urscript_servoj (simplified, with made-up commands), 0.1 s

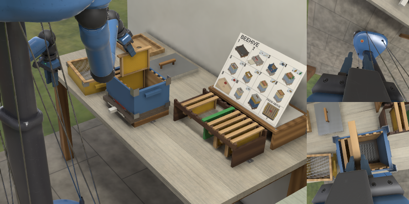R joints -37 22 93 -22 -97 47, 555 44 320, 44 -12 -89, -27 -96 0, 19. L joints 4 -36 139 0 -102 -4, 216 226 237, 0 1 -100, 0 -100 -1, 32. Torso joints 818. Base. Camera -972 -1356 1381, 65 53 -54, 64 -77 1
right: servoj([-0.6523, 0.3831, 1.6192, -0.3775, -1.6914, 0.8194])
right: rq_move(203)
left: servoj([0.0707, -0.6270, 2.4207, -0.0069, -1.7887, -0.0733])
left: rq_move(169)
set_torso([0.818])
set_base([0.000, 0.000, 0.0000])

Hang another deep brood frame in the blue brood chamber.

right: servoj([-0.6546, 0.3784, 1.6055, -0.3816, -1.6743, 0.8265])
right: rq_move(255)
set_base([0.000, 0.000, 0.0002])
